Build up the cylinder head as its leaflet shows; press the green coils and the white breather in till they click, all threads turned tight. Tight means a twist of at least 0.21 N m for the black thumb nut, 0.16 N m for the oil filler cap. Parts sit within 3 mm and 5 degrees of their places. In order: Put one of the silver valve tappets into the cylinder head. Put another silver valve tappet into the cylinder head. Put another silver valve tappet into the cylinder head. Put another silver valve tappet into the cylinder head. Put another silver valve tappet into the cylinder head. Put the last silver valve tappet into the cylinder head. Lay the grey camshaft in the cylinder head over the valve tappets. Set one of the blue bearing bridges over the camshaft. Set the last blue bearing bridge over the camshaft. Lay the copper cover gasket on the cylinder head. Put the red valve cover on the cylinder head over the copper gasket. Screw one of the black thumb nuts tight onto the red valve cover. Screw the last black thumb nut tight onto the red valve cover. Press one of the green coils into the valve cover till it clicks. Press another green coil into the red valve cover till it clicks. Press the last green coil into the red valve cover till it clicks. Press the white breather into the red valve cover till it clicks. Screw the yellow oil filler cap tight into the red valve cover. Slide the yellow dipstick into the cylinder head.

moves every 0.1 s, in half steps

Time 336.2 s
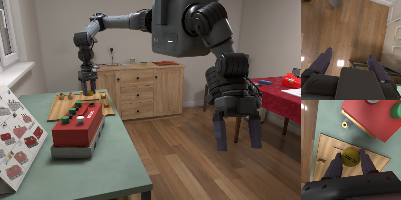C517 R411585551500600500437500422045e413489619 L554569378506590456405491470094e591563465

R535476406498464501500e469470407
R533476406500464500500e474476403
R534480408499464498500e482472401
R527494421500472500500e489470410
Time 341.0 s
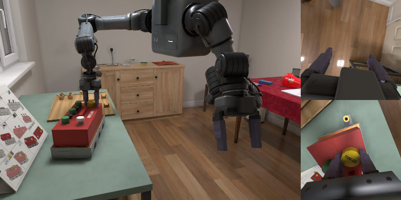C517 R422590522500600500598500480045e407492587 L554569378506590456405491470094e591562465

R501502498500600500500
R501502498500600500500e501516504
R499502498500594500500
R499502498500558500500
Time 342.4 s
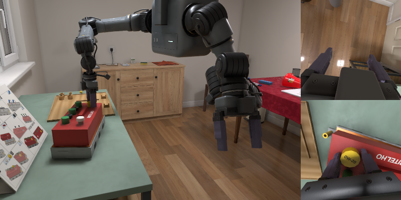C517 R422591522500600500550500414053e407496588 L554569378506590456405491470094e591563465

R500498500500432500500e498484494
R500500500500404500500
R498500501500398500500
R498500501500396500500e499480496
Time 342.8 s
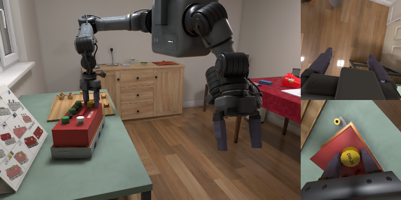C517 R422590522500600500595500470053e407494587 L554569378506590456405491470094e591563464

R500500500500394500500
R500498500500396500500
R502500499500396500500
R500500500500396500500e498480494
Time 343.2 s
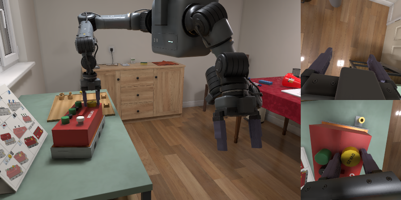C517 R422591522500600500588500548053e407490586 L554569378506590456405491470094e591563464

R500500500500396500500
R500500500500394500500
R500500500500394500500e501478489
R500500500500396500500
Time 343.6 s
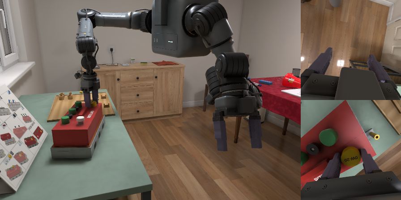C517 R422590522500600500525500597053e407485584 L554569378506590456405491470094e591563464

R500498500500396500500
R500498500500396500500e502478491
R500500500500396500500
R500500500500396500500
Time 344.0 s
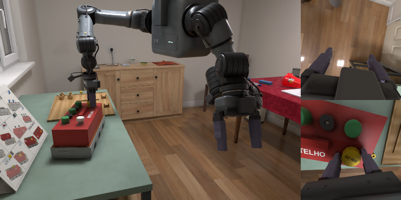C517 R422590522500600500448500585053e407481582 L554569378506590456405491470094e591563464

R500500500500396500500
R500500500500396500500e499496502
R500500500500396500500
R500500500500396500500e500496500
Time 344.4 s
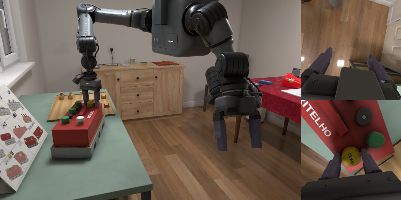C517 R422590522500600500402500522053e407479581 L554569378506590456405491470094e591562465

R500500500500396500500e499502504
R500500500500396500500
R500500500500396500500e500500500
R500500500500394500500
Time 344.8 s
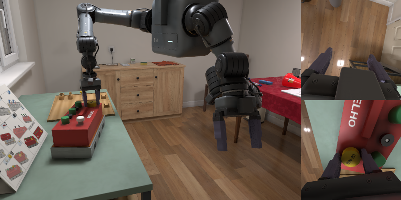C517 R422590522500600500417500445053e407479581 L554569378506590456405491470094e591563465

R501500502500396500500e501494498
R500498500500420500500e500500500
R500500500500462500500
hold
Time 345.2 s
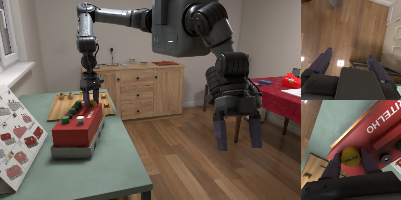C517 R422590522500600500451500413053e407478581 L554569378506590456405491470094e591563465

hold
R500500500500500500497
hold
hold
R500500500500502500497
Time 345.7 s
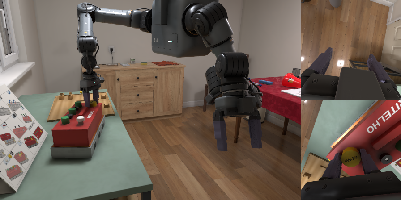C517 R422590522500600500451500413047e407478581 L554569378506590456405491470094e591563465

hold
R500500500500500500497
hold
R500500500500500500497
hold
R500500500500500500497
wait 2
R500500500500544500500
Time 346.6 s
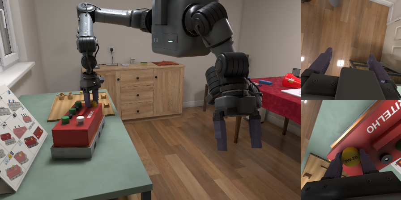C517 R422590522500600500446500416045e407479581 L554569378506590456405491470094e591563465

R500500500500588500500
R500500500500600500500
R500500500499602498500
R500500500499602498500
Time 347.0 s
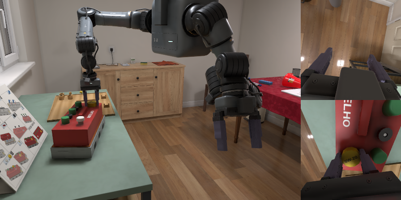C517 R422590522500600500403500477045e407484584 L554569378506590456405491470094e591563465

R500500500500602500500e500516506
R500500500500602500500
R502500499499602498500
R502500499500604500500
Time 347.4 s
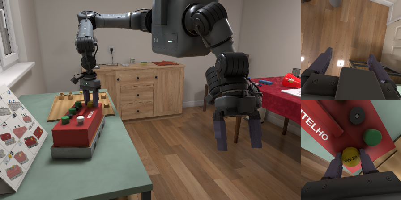C517 R421590522500600500415500553045e407488586 L554569378506590456405491470094e591563465

R502500499500602500500e500512506
R502500499499602498500
R502500499499602498500
R502500499500602500500
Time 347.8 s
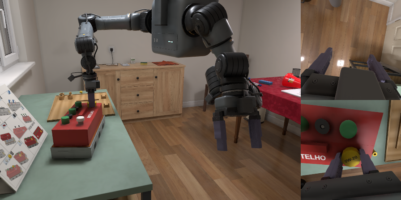C517 R421591522500600500478500597045e407492587 L554569378506590456405491470094e591563464

R502500499500602500500e501512502
R502500499499604498500
R502500499499604498500e500498500
R502500499500602500500e499492498
